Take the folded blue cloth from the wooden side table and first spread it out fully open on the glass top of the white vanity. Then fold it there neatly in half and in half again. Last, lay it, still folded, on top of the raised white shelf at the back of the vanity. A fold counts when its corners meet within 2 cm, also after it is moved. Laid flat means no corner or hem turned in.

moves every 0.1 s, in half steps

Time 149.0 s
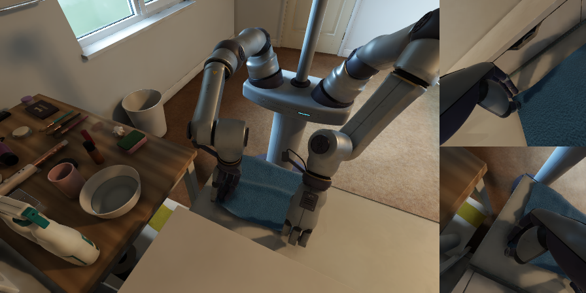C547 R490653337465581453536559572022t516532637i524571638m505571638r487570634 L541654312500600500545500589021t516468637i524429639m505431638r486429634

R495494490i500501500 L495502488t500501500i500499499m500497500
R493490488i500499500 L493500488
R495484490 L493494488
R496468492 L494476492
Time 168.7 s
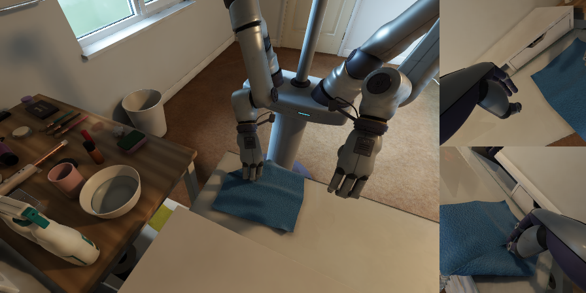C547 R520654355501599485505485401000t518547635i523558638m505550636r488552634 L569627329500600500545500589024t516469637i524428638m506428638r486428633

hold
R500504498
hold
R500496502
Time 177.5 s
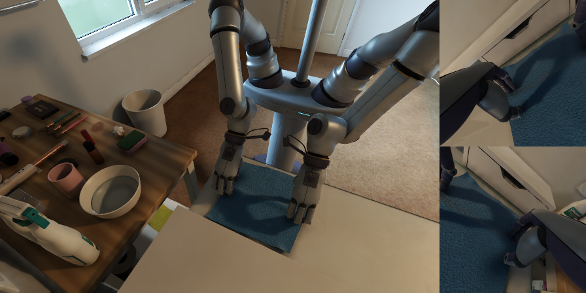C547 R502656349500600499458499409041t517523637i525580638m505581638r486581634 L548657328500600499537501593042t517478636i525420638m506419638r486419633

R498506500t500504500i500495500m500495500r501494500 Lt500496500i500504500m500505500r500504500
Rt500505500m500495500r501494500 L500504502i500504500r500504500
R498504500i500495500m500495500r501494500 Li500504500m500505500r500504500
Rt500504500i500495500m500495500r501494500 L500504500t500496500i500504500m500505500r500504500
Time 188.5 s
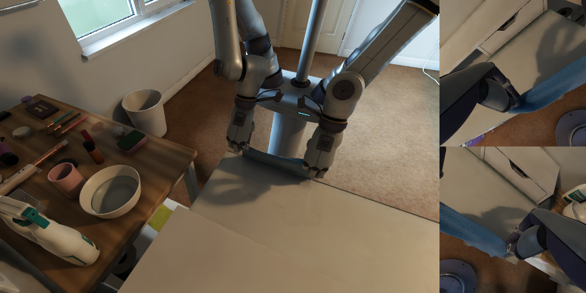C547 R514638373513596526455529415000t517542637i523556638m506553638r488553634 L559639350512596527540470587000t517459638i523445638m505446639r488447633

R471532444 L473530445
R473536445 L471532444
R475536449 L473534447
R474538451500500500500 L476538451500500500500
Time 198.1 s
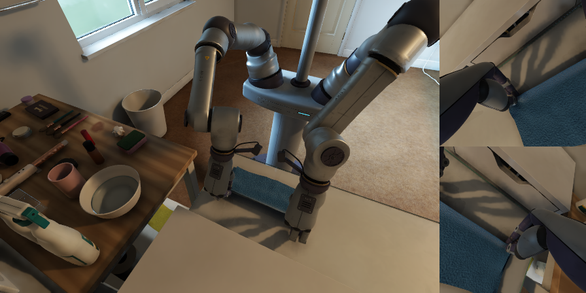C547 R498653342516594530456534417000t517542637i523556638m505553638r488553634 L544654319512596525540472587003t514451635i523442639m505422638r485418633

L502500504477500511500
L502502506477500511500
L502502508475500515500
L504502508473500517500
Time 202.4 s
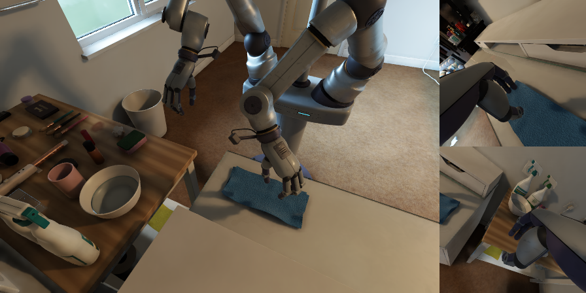C547 R464616405500600500443500418044t517521637i525582638m505581638r485582633 L532640337500600500435500576044t517479637i525418638m505418638r485418634

L473508527498454498500
L475508527500456500500
L477506523500464500500
L483504517500472498500
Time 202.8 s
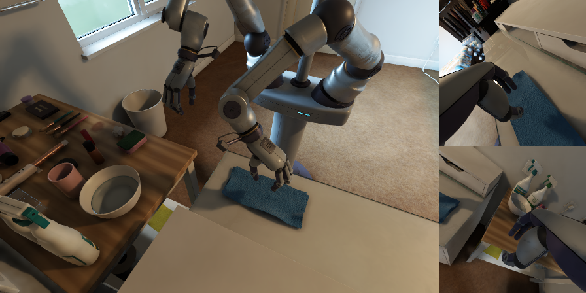C547 R464616405500600500443500418044t517521637i525582638m505581638r485582633 L526641342501600499414501551044t517479637i525418638m506418638r485418634

L490504509500484498500
hold
hold
hold
hold
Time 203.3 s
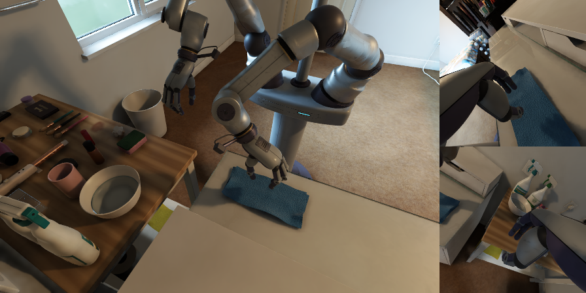C547 R464616405500600500443500418044t517521637i525582638m506581638r485582633 L525642343502600499411502545044t517479637i525418638m506418638r485418634

L504522494500494502500
L506546490500490502500
L506554490500492500500
L504552494
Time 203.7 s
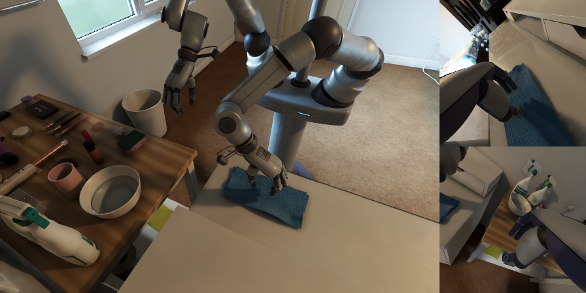C547 R464616405500600500443500418044t517521637i525582638m506581638r485582633 L526651342502600499408502540044t517479637i525418638m505418638r485418634

L502544496
L500534500
L500520500
hold
R500500500
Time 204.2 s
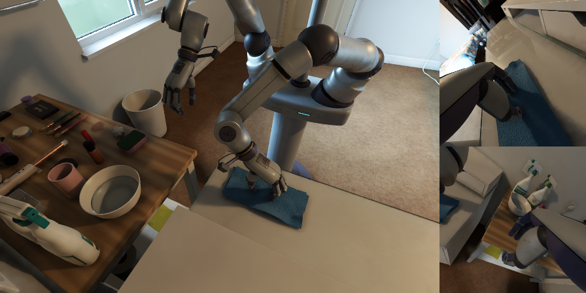C547 R464616405500600500443500418044t517521637i525582638m505581638r485582633 L526657341501600499408501540044t516479637i525418638m506418638r485418634

hold
Lt501498500i500504500m500503500r500503500
L500504500t500495500i499506500m500505500r500505500
Li499506500m500505500
Lt500496500i499506500m500505500r500505500
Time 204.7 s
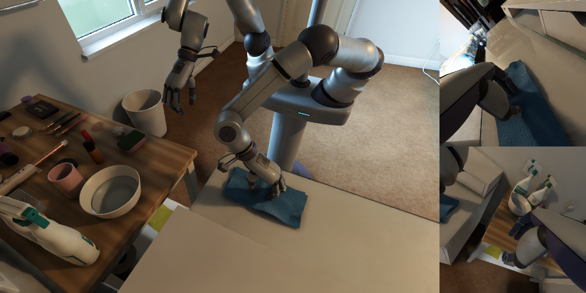C547 R464616405500600500443500418044t517521637i525582638m505581638r485582633 L526657341501600499408501540036t516476637i525424638m506423638r486422634

Lt501496500i499506500m500505500r500505500
Lt501496500i499506500m500505500r500505500
Lt501495500i499506500m500505500r500505500
Lt500495500i499506500m500505500r500505500
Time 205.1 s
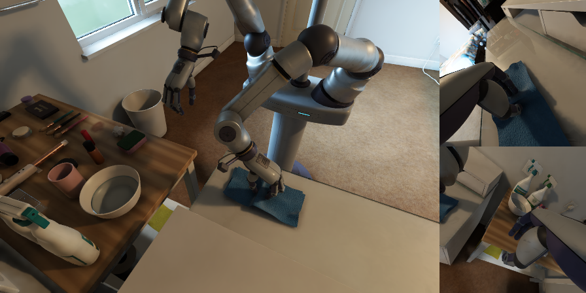C547 R464616405500600500443500418044t517521637i525582638m506581638r485582633 L526657341501600499409501540026t516472637i524431638m505429638r486428634

Lt500495500i499506500m500505500r500505500
Lt500495500i499507500m500505500r500505500
L502504502t500495500i499507499m500505500r500505500
Lt500495500i499507499m500505500r500505500
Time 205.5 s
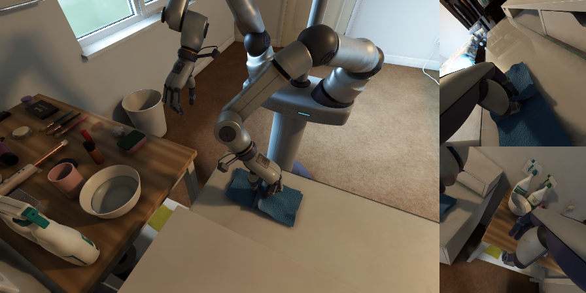C547 R464616405500600500443500418044t517521637i525582638m506581638r485582633 L526656341501600499408502540013t516467637i523439638m506435638r487435634

Lt500494500i499507499m500505500r500505500
Lt500494500m500505500r500505500
Li499506498m500505500r500505500
Lt501498499m500505500r500505500
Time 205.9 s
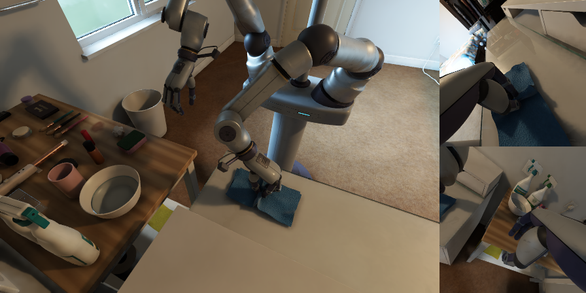C547 R464616405500600500443500418044t517521637i525582638m506581638r485582633 L526656342501600499408501540006t516464638i523443638m506441638r488441634

Li500502499m500505500r500505500
Lm500505500r500505500
Lt501490498i500504499m500501499
Lt502479494i499510496m500503497
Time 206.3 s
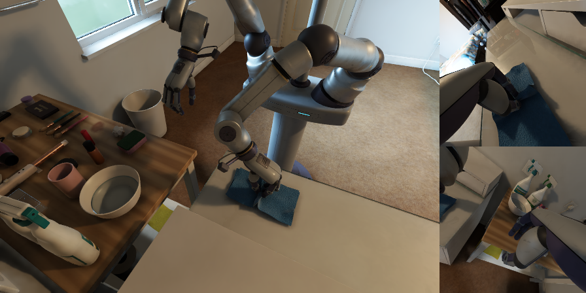C547 R464616405500600500443500418044t517521637i525582638m505581638r485582633 L526656341501600499408502540003t516464637i523443638m505446638r488447634

Lt503469489i499517493m500506496
Lt504469487i498519492m500508496
Lt504469487
hold
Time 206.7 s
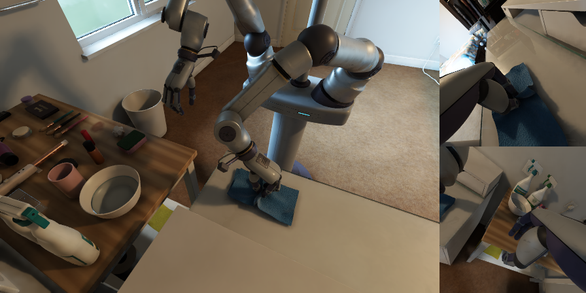C547 R464616405500600500443500418044t517521637i525582638m506581638r485582633 L526656342501600499409502540000t516461637i523444638m505444638r488447634

Li498519491m500509495
L500498500t504468486m500510495
L500474500
L502448500
L502428502
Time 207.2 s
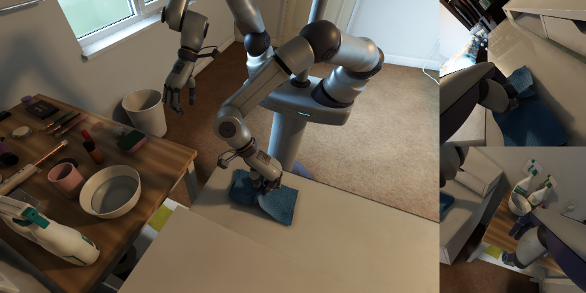C547 R464616405500600500443500418044t517521637i525582638m506581638r485582633 L526651341501600499408502540000t516461637i523444638m505444638r488448634

L500420502502502500500
L502414502502506502500
L508416504502510504500
L515424511504516504500
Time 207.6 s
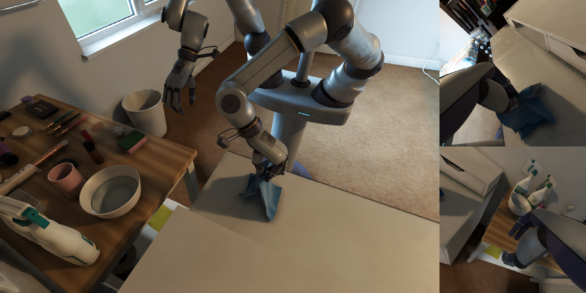C547 R464616405500600500443500418044t517521637i525582638m506581638r485582633 L527633342499600500410500544000t516461637i523444638m506444638r488448634

L523436515504524502500
L525462517506536502500
L525484517508544502500
L531494520508548502500
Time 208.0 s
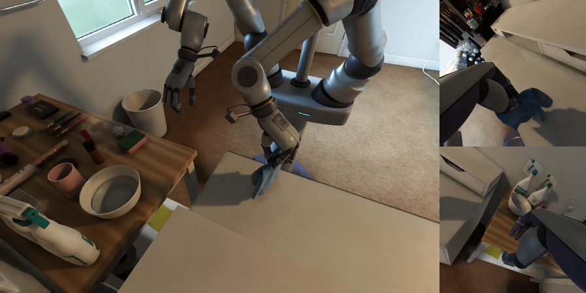C547 R464616405500600500443500418044t517521637i525582638m505581638r485582633 L532624346498600505424495565000t516461637i523444638m506444638r488448634

L535498524508550502500
L537498526510548503500
L537498524510548503500
L535498524508548502500
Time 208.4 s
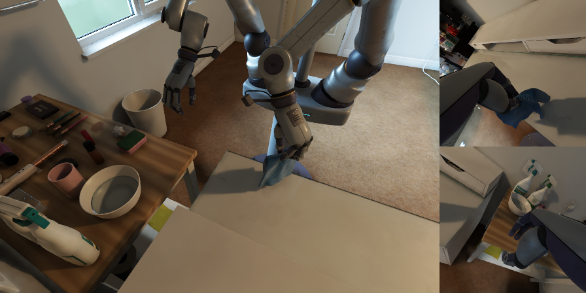C547 R464616405500600500443500418044t517521637i525582638m506581638r485582633 L540623352499599512454489588000t516460637i523444638m506444638r488448634

L535498526508548502500
L537498526508548502500
L537498526510550503500
L535498526510548503500
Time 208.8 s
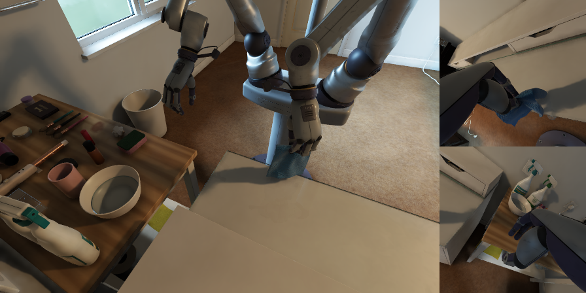C547 R464616405500600500443500418044t517521637i525582638m506581638r485582633 L548623358503598518490482598000t516460637i523444638m506444638r488448634

L537498526508548502500
L537498526508548502500
L535498524510546503500
L531498522508542502500
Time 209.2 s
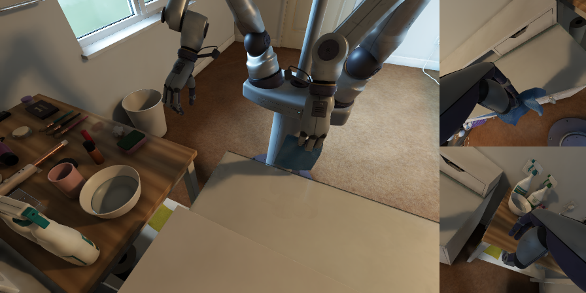C547 R464616405500600500443500418044t517521637i525582638m506581638r485582633 L556622364508597522526476594000t516460637i523444638m506444638r488448634

L525500517506534502500
L513500511504518500500
L504500502
hold
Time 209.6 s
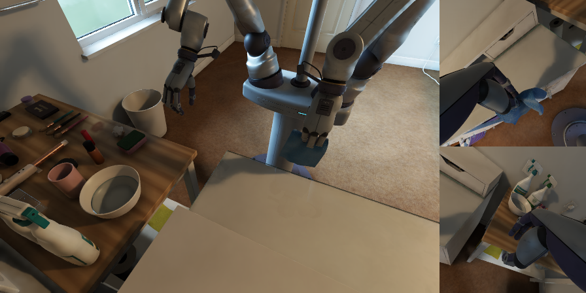C547 R464616405500600500443500418044t517521637i525582638m505581638r485582633 L559622366511597524540474588000t516460637i523444638m505444638r488448634

L500500500500500500500
hold
hold
hold
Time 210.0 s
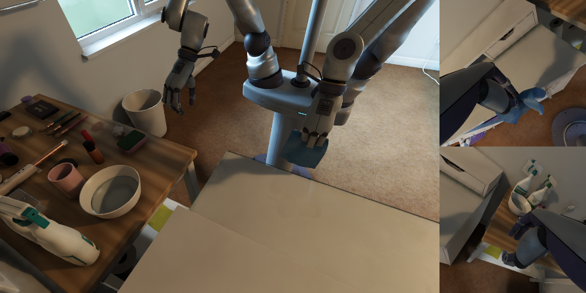C547 R464616405500600500443500418044t517521637i525582638m505581638r485582633 L559622366511597524540474588000t516460637i523444638m505444638r488448634

hold
hold
hold
hold
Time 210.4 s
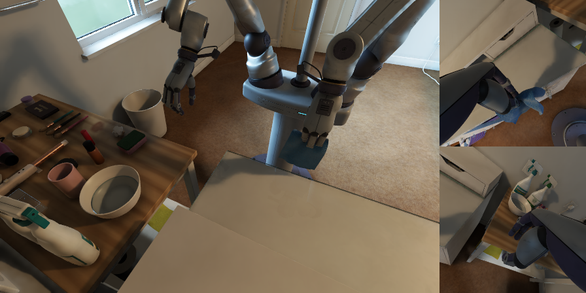C547 R464616405500600500443500418044t517521637i525582638m506581638r485582633 L559622366511597524540474588000t516460637i523444638m506444638r488448634

hold
hold
hold
hold
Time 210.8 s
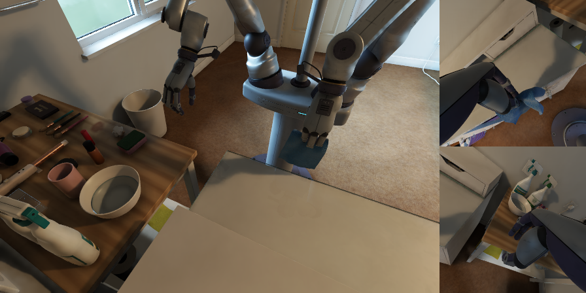C547 R464616405500600500443500418044t517521637i525582638m505581638r485582633 L559622366511597524540474588000t516460637i523444638m505444638r488448634

hold
hold
hold
L500504500
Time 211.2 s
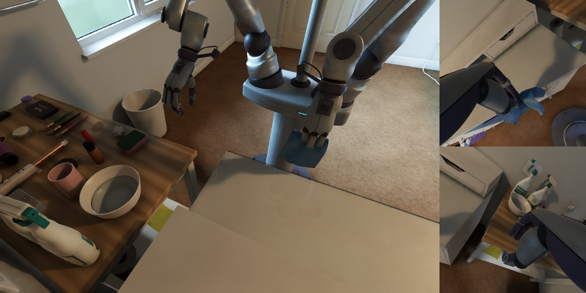C547 R464616405500600500443500418044t517521637i525582638m506581638r485582633 L559622366511597524540474588000t516460637i523444638m505444638r488448634

L500522502
L502542502502500500500
L502552500504500498500
L498552496504500498500
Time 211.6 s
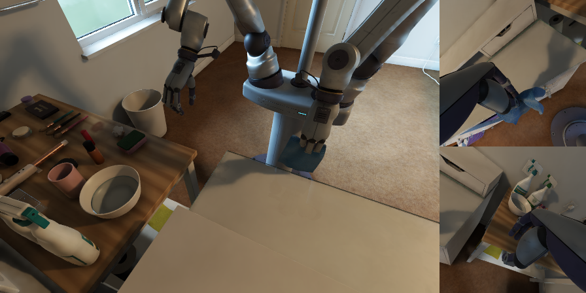C547 R464616405500600500443500418044t517521637i525582638m506581638r485582633 L560630367512596525540472587000t516460637i523444638m506444638r488448634

L487538477
L478522457502500500500
L473516449
L473516447
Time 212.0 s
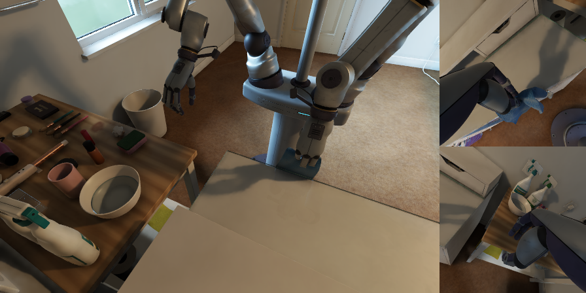C547 R464616405500600500443500418044t517521637i525582638m506581638r485582633 L556636359512596527540470587000t516460637i523444638m506444638r488448634

L473518445500500500500
L471520442502500498500
L471522440502500498500
L473524443502500498500
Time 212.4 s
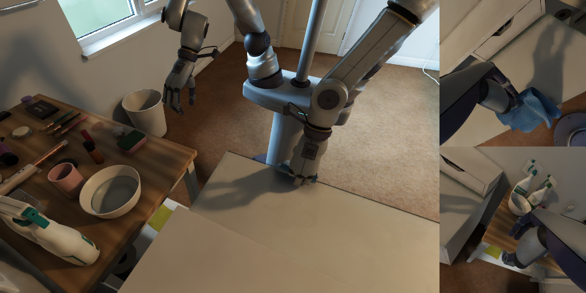C547 R464616405500600500443500418044t517521637i525582638m505581638r485582633 L549641346513595529540469586000t516460637i523444638m506444638r488448634

L471528444502500498500
L471530446
L475532449502500500500
L476532451
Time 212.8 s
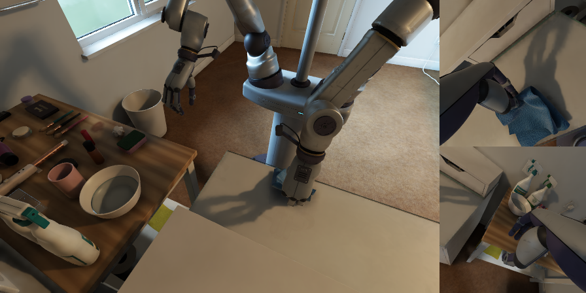C547 R464616405500600500443500418044t517521637i525582638m506581638r485582633 L544648335514594531540466585000t516460637i523444638m506444638r488448634

L476532453
L476526455500500498500
L478518459
L482510467
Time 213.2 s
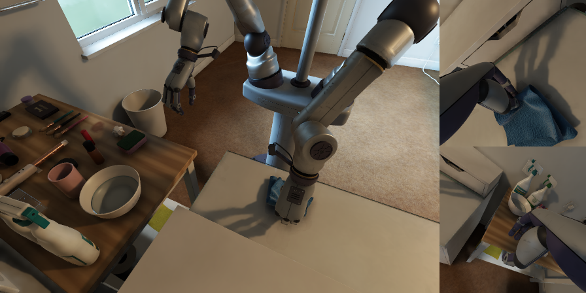C547 R464616405500600500443500418044t517521637i525582638m506581638r485582633 L538653325515594532540465585000t516460637i523444638m505444638r488448634

L491504482
hold
L498500498
hold
